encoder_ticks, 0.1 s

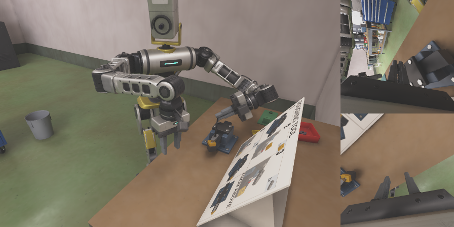R joints 95 26 -86 63 -89 97 -157, 565 -175 114, 0 1 -100, 24 -97 -1, 40. L joints 55 35 -41 84 -64 91 15, 449 86 115, -29 -82 -49, 29 41 -87, 4. Torso joints 357. Base. Camera 1029 -357 524, -81 31 -49, 36 93 1
3125,2340,1072,2761,1039,3156,267,40,2673,2445,1577,3001,1319,3078,2220,4,357,0,0,2048

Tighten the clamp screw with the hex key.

3125,2340,1072,2761,1039,3156,267,40,2667,2451,1580,3019,1316,3062,2235,0,357,0,0,2048
